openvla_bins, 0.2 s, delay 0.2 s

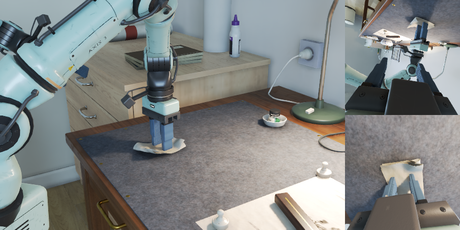R -27 71 1040, 3 93 37, 64 26 -72, 32. L -248 -99 995, 83 49 -27, 47 -34 82, 70. Camera 464, -3 -93 -37

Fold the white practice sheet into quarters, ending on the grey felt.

132 117 127 128 128 127 60 128 128 128 128 128 128 189
